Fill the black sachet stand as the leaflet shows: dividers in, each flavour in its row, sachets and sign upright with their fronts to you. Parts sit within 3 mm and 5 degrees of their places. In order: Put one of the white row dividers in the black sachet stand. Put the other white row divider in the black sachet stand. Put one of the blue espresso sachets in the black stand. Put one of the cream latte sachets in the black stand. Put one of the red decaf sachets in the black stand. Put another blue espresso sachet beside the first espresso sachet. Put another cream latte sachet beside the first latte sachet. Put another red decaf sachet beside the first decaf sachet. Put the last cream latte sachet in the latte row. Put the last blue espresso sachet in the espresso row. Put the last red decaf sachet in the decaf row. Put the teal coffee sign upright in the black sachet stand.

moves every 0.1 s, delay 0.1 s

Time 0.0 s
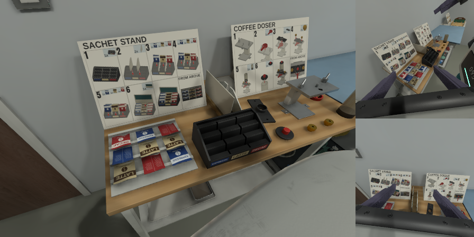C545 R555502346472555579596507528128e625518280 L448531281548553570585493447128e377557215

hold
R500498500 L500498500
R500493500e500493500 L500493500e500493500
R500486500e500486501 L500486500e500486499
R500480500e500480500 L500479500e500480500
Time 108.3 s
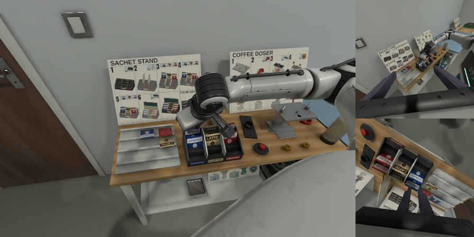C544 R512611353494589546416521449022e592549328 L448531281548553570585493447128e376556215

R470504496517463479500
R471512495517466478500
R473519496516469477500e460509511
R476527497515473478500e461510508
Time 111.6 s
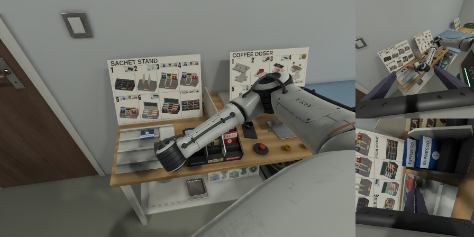C545 R488635360489567573509574434004e560561336 L448531281548553570585493447128e376557215

hold
R500500500500500500505
hold
hold
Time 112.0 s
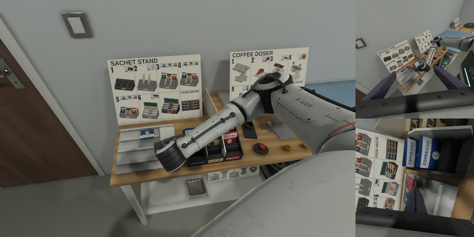C545 R488635360489567573509574434001e560561336 L448531281548553570585493447128e376557215

hold
hold
hold
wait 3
R500497497
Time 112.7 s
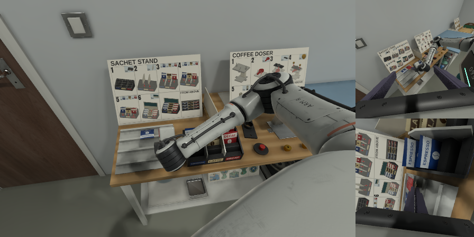C545 R488635360489567573509574434003e560561336 L448531281548553570585493447128e376557215

R501492492
R502484487499501501500
R504476485498503502500
R506465488496507506500
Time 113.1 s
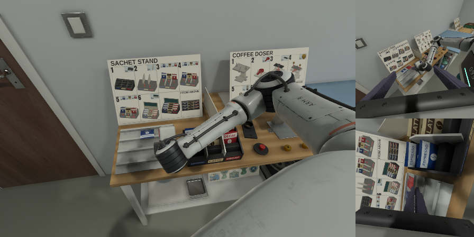C545 R489630356489568573508574433003e560560337 L448531281548553570585493447128e376557215

R509457494494511510500
R511454497492514513500e519479501
R511455499490517514500e518479500
R512461499489520515500e519484499
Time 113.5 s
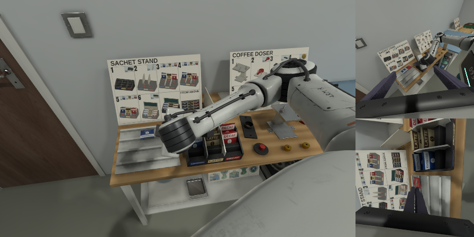C545 R493611353490573567483566426003e567553337 L448531281548553570585493447128e376557215

R514469499488523517500e520487497
R516479498487527518500
R517487498485531519500
R519496498484535519500
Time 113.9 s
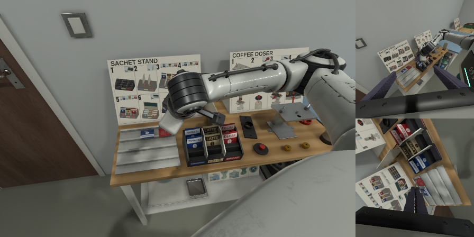C544 R499599352492583555440540431003e576547336 L448531281548553570585493447128e376557215

R521501497483538518500
R522504497483540516500
R521504497484541515500
R521504496484542512500e518498492
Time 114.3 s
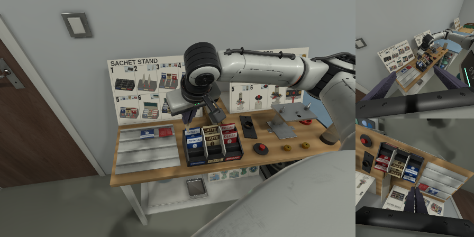C545 R509599351495593536404505474003e585548332 L448531281548553570585493447128e376557215

R522504496484543510500e516496492
R521503497485543507500
R521503496485543505500
R521503496486544503500
